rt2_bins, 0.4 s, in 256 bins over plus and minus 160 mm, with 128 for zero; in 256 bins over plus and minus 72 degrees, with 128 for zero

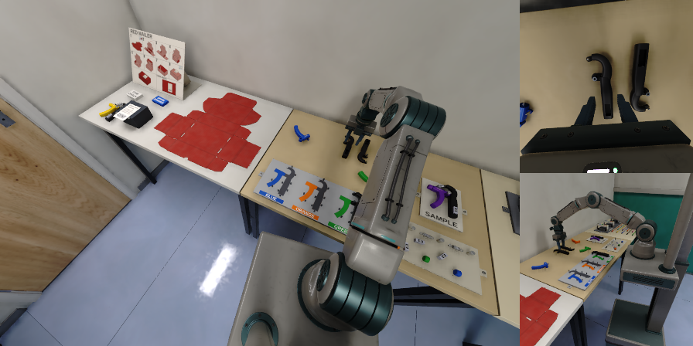R 723 -67 880, 0 -1 -100, -20 -98 1, 40. Base. Camera -9 171 1563, 53 16 -84, 29 -96 0

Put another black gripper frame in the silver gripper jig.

0 126 128 104 128 128 127 163 128 128 128
